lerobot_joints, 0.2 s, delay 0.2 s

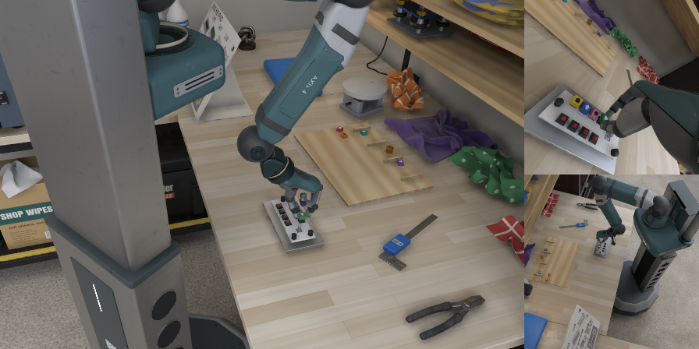R joints 44 85 129 -71 -5, 276 -193 51, -3 -4 -100, 76 -65 0, 3, tips 15 35 124, 16 60 125, 7 45 62. Torso joints 860. Base. Camera -430 -616 761, 64 49 -59, 62 -79 2
{"j1.pos": 44.3, "j2.pos": 85.0, "j3.pos": 128.5, "j4.pos": -70.6, "j5.pos": -4.5, "grip.pos": 3, "thumb_x.pos": 15.0, "thumb_y.pos": 34.8, "thumb_z.pos": 124.4, "index_x.pos": 16.0, "index_y.pos": 60.2, "index_z.pos": 125.5, "middle_x.pos": 6.8, "middle_y.pos": 45.1, "middle_z.pos": 62.3, "t1.pos": 860.1, "forward.pos": 0.0, "left.pos": 0.0, "turn_left.pos": 0.0}

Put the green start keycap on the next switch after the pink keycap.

{"j1.pos": 44.2, "j2.pos": 85.9, "j3.pos": 127.5, "j4.pos": -70.4, "j5.pos": -4.2, "grip.pos": 0, "thumb_x.pos": 17.0, "thumb_y.pos": 44.8, "thumb_z.pos": 121.4, "index_x.pos": 17.4, "index_y.pos": 50.3, "index_z.pos": 121.5, "middle_x.pos": 6.8, "middle_y.pos": 45.2, "middle_z.pos": 62.2, "t1.pos": 860.1, "forward.pos": 0.1, "left.pos": 0.0, "turn_left.pos": 0.0}
